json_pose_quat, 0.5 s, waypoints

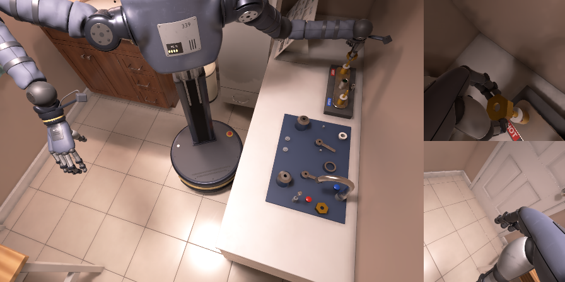R 351 -408 323, 0 0 -100, 100 0 0, 96, tips 15 -12 123, 21 106 124, 4 106 125, -13 107 122, -28 104 102. L 32 786 159, 0 0 -100, 71 -70 0, 36, tips 15 -20 124, 24 -71 126, 6 -72 125, -10 -43 56, -22 -42 51. Base. Camera 800 0 1011, -49 3 -87, 21 97 -8
{"right": {"position": [0.351, -0.408, 0.323], "rotation": [0.000, -0.707, -0.707, 0.000], "gripper": 0.096, "thumb": [0.015, -0.012, 0.123], "index": [0.021, 0.106, 0.124], "middle": [0.004, 0.106, 0.125], "ring": [-0.013, 0.107, 0.122], "little": [-0.028, 0.104, 0.102]}, "left": {"position": [0.032, 0.786, 0.159], "rotation": [0.000, -0.922, -0.387, -0.002], "gripper": 0.036, "thumb": [0.015, -0.020, 0.124], "index": [0.024, -0.071, 0.126], "middle": [0.006, -0.072, 0.125], "ring": [-0.010, -0.043, 0.056], "little": [-0.022, -0.042, 0.051]}, "base": [0.000, 0.000, 0.000]}

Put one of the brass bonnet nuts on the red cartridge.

{"right": {"position": [0.351, -0.409, 0.323]}, "left": {"position": [0.033, 0.785, 0.122], "gripper": 0.021, "thumb": [0.017, -0.038, 0.120], "index": [0.023, -0.061, 0.124], "middle": [0.006, -0.064, 0.123], "ring": [-0.011, -0.042, 0.056], "little": [-0.021, -0.041, 0.051]}}
